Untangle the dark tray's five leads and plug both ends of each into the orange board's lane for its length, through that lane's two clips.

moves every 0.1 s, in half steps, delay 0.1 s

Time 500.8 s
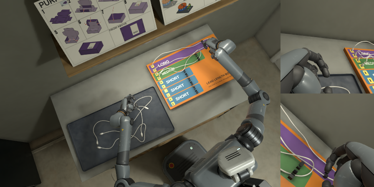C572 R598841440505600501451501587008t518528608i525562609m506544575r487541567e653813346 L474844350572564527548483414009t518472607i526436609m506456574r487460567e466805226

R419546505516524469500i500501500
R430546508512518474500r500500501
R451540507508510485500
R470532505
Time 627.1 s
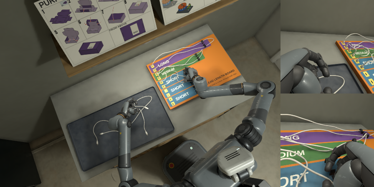C572 R559865403462592507520501598007t517530608i525562609m506544575r487540566e656794352 L478845343575564517536482408009t517472607i526435609m506456575r487460567e470815224

Rt500503500i500497500
Rt500505500i500495500
Ri500495500
Ri500495500
Rt500502500i500495500
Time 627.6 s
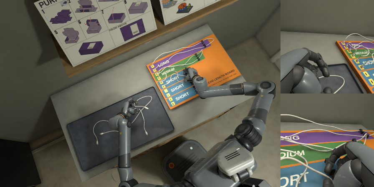C572 R559865403462592507520501598001t517534608i525558609m506544575r487540566e656793352 L478845343575564517536482408009t517472607i526435609m506456575r487460567e470815224

Rt500502500i500495500
Rt500503500i500495500
Rt500504500i500495499
Rt500505500i500495499
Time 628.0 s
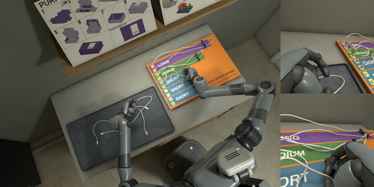C572 R559865403462592507520501598000t517536608i524553609m506544575r487540566e656793352 L478845343575564517536482408009t517472607i526435609m506456575r487460567e470815224

Rt500505499i500495498
Rt500502498i500497498
Rt500505497i499495496m500500498r500500499
Rt501508496i500492495m500500497r500500497
Rt501508496
Rm500500497r500500497
Rm500500497r500500497
Rm500500497
